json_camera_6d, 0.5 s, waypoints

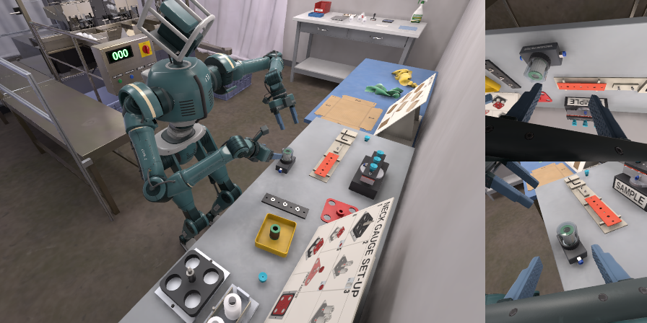R 112 -41 984, 62 4 79, 68 48 -56, 76. L 207 -167 1100, 35 92 19, 81 -40 42, 72. Base. Camera 754, 0 -76 -65
{"right": {"position": [0.112, -0.041, 0.984], "rotation": [0.395, -0.879, -0.269, 0.681, 0.476, -0.556], "gripper": 0.076}, "left": {"position": [0.207, -0.167, 1.100], "rotation": [-0.462, -0.005, 0.887, 0.813, -0.402, 0.422], "gripper": 0.072}, "base": [0.000, 0.000, 0.000]}

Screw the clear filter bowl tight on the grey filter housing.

{"done": true}
